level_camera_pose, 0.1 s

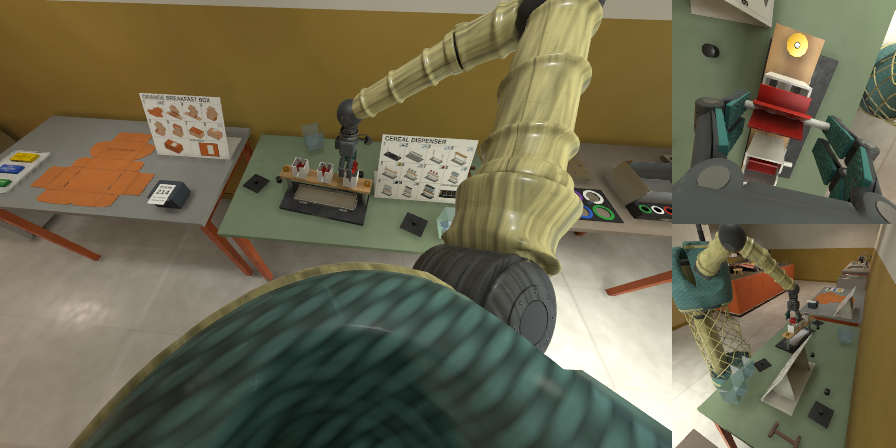R 48 650 696, 1 100 1, -24 1 -97, 85. Base. Head -34 57. Camera 1637, 0 84 54, 100 0 0
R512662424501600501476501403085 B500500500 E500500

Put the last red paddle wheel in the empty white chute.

R512664424501600501476501403080 E501500
